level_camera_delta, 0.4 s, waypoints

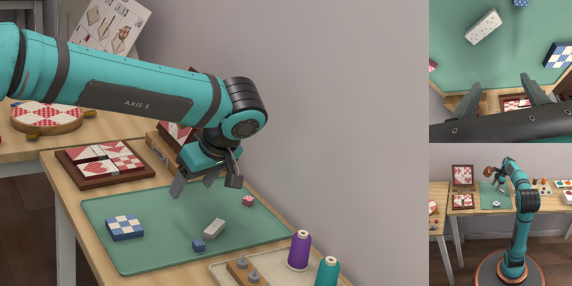R 9 561 985, -28 89 36, -77 1 -64, 69. Camera 635, 4 43 90, 100 -9 0

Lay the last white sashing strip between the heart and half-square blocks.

R550522453494454494500
